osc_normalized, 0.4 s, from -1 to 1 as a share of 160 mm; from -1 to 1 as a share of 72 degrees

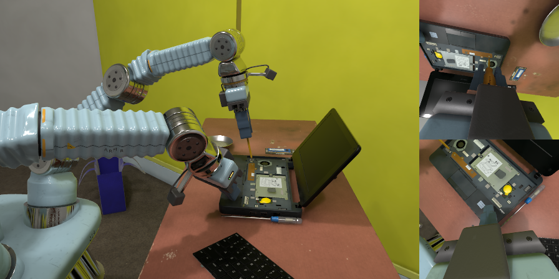R 637 -53 40, 36 50 -79, 81 -58 1, 0. L 660 137 112, 22 -3 -97, 5 100 -2, 25. Camera 666 -682 415, -11 92 -37, 99 12 -1

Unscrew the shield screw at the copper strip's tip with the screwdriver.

[0.000, 0.000, 0.000, 0.000, 0.000, 0.000, 0.99, 0.002, -0.003, -0.032, 0.000, 0.000, 0.000, 1.00]
